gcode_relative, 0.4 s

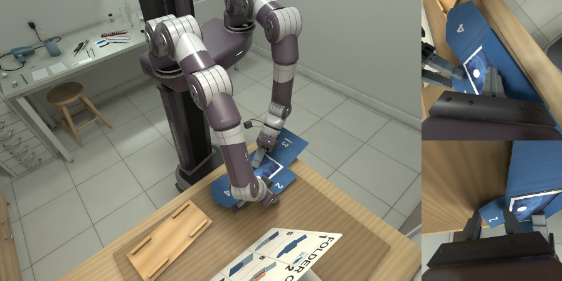R 508 -214 812, 7 57 -82, -99 11 -1, 48. L 399 -143 811, 4 -64 -76, -52 64 -56, 0. Base. Camera 687 -623 1558, -50 46 -74, 73 68 -7

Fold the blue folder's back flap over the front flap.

T1 G91 G1 X-10.3 Y1.1 Z17.7 A0.1 B0.0 C0.6 S47.9
